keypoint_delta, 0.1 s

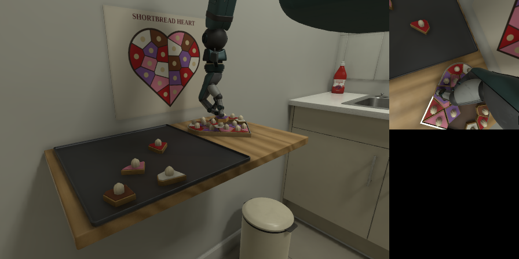R 88 166 717, 55 80 -26, -72 60 34, 0, tips 47 37 122, 20 45 119, 5 40 64. Base. Camera 234, 0 30 96, 100 1 0

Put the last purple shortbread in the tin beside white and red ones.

R510500528515500549512500539t498501500i500500499m500500500 B500500500
